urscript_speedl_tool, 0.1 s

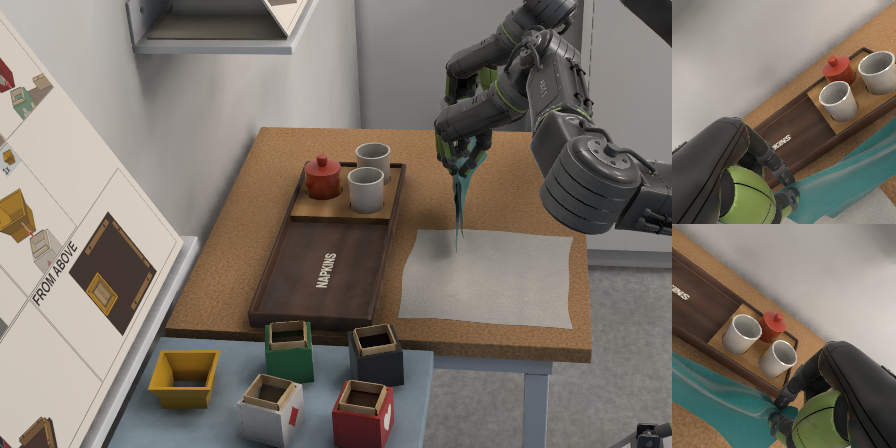R 160 788 1611, -11 99 0, -98 -10 17, 0, tips 16 38 122, 17 54 123, 6 45 62, -10 43 56, -22 42 51. L 131 787 1435, -9 99 6, 98 10 -18, 0, tips 16 -39 123, 17 -53 123, 6 -45 63, -10 -43 56, -22 -41 51. Base. Camera 937, -3 52 85, 100 6 0

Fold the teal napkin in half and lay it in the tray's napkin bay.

speedl(in_tool([0.237, 0.095, 0.006, -0.14, -0.02, 0.04]), a=5) # right
rq_move(255) # right
set_thumb([0.000, 0.000, 0.000]) # right
set_index([0.000, 0.000, 0.000]) # right
set_middle([0.000, 0.000, 0.000]) # right
set_ring([0.000, 0.000, 0.000]) # right
set_little([0.000, 0.000, 0.000]) # right
speedl(in_tool([-0.245, -0.085, -0.017, 0.18, -0.05, 0.00]), a=5) # left
rq_move(255) # left
set_thumb([0.000, 0.000, 0.000]) # left
set_index([0.000, 0.000, 0.000]) # left
set_middle([0.000, 0.000, 0.000]) # left
set_ring([0.000, 0.000, 0.000]) # left
set_little([0.000, 0.000, 0.000]) # left
set_base([0.000, 0.000, 0.00])
